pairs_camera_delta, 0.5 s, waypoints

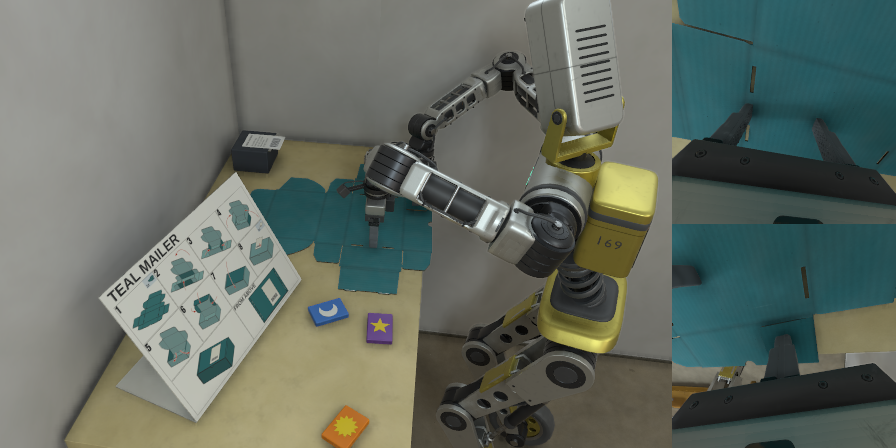R 220 -64 1607, -3 90 44, 13 -44 89, 0. L 100 19 1510, 0 79 62, 13 -61 78, 84. Base. Camera 960, 0 -79 -62

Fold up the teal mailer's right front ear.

R: position x=-9 y=-18 z=-13 rotation rx=+3.0 ry=+0.2 rz=-0.2 | L: position x=+0 y=+14 z=+10 rotation rx=+0.0 ry=+0.2 rz=-0.2
